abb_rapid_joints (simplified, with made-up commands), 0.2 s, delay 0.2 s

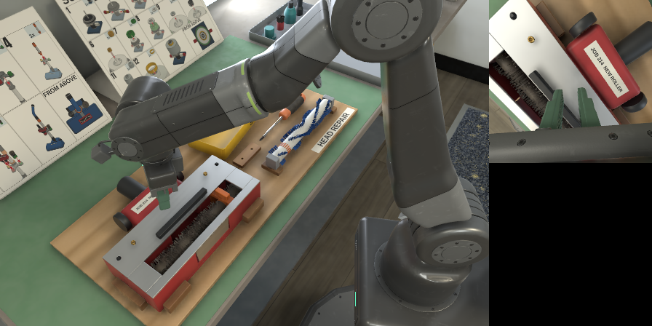R joints -6 33 83 3 60 153, 573 3 984, 6 5 -100, 53 -85 -1, 19. Torso joints 444. Base. Camera 306 434 1600, 15 -66 -74, -98 -19 -3
MoveAbsJ [-6.5,33.1,82.7,3.0,60.4,152.9], v10, fine, tool0;
g_MoveTo 18.6;
Set_torso [444.4];
Set_base [0.0,0.0,0.0];

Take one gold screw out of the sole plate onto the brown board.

MoveAbsJ [-14.8,39.6,73.4,0.3,66.5,167.4], v200, fine, tool0;
Set_base [0.0,0.2,0.0];
